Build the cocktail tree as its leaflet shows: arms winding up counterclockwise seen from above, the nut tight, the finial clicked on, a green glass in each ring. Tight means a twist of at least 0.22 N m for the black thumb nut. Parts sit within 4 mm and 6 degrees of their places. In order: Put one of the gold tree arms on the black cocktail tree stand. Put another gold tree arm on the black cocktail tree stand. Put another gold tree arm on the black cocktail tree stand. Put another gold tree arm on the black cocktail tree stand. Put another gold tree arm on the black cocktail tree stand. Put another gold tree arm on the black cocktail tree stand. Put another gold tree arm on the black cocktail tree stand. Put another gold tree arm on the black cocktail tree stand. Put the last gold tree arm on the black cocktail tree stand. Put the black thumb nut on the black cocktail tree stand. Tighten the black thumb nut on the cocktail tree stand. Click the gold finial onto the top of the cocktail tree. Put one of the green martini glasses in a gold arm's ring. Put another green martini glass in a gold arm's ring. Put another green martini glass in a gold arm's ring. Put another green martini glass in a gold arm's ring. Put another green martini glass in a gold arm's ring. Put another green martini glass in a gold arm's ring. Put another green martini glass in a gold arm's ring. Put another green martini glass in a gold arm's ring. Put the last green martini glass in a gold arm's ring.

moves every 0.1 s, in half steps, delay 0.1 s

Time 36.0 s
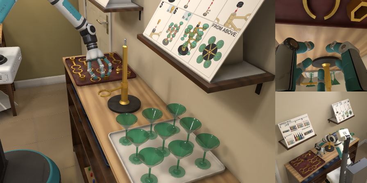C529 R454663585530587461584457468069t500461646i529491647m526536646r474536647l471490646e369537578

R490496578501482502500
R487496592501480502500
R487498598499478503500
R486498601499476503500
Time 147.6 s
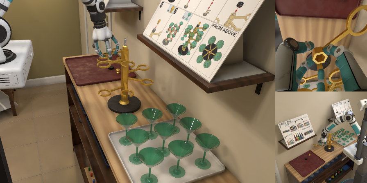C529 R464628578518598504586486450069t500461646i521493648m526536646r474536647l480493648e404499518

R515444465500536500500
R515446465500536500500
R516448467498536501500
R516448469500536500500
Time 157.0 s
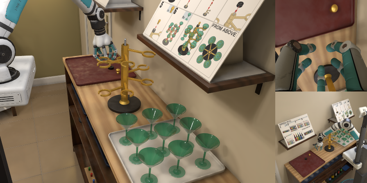C529 R461644597520598508574491433049t500468647i531490646m519526647r481526647l469490646e403521524

R477554566494464494500
R480552567492464496500
R487548571493466498500
R492546571492466501500
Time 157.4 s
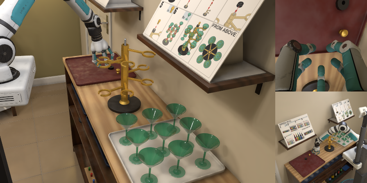C529 R456657612521597508588484456049t500468647i531490646m519526647r481526647l469490646e404531537

R496540572491464503500
R499532568491464503500
R502524563493466505500
R502516557493466505500
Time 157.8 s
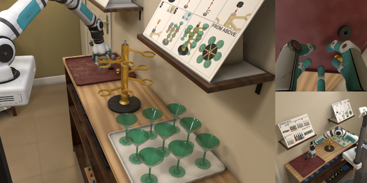C529 R455666628518598506597484482049t500468647i531490646m519526647r481526647l469490646e406546548

R503504550492466507500
R504496545493466509500
R512494545495466508500
R519496542496470508500
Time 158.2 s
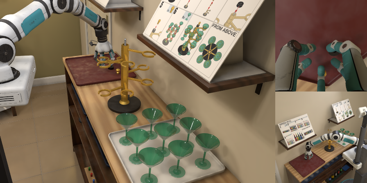C529 R456668640511599503599489509049t500468647i531490646m519526647r481526647l469490646e409561555

R526500531498482505500
R528504518501492502500
R517502506
hold
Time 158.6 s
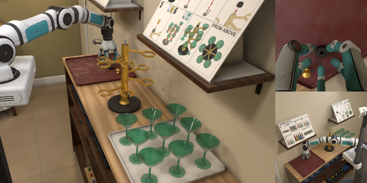C529 R461669647506600502597494525049t500468647i531490646m519526647r481526647l469490646e412580558

hold
hold
R501508496
R502518493
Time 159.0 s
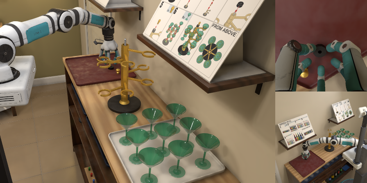C529 R462669648506600503597494525049t500468647i531490646m519526647r481526647l469490646e413582558

R499524492501500502500
R500524494
R499522496
R497516497
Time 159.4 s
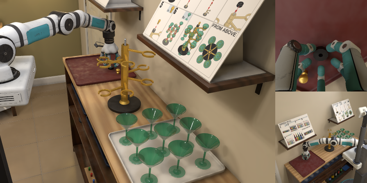C529 R463674647505600503597494525049t500468647i531490646m519526647r481526647l469490646e413585558

R497508497
hold
R498498494
hold
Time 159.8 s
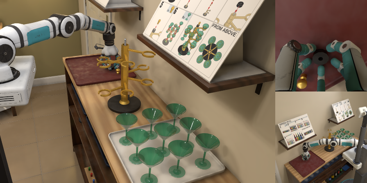C529 R463677647505600503597494525049t500468647i531490646m519526647r481526647l469490646e413588558

hold
hold
Rt500499500
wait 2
R496498495
hold
Rt500499501
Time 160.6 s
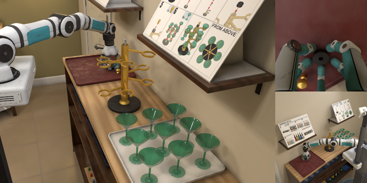C529 R463677647505600503597494525049t500468646i531490646m519526647r481526647l469490646e413587558

hold
Rt500502500i497501500m498497500r502497500l503501500
Rt500506500i494502500m496494500r504494500l506502500
Rt500509500i491503500m494492500r506492500l509503500
Rt500508500m497496500r503496500
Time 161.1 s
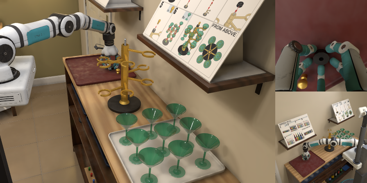C529 R463677647505600503597494525040t500472646i527491646m517523647r484523647l473491647e413587558

Rt500503499i495502498m496495498r503495498l506502498
Rt500506497i490503495m494491495r507490494l509503495
Rt500509495i486504492m491487492r510486491l513504492
R499496496m492489493r509487492l512504493
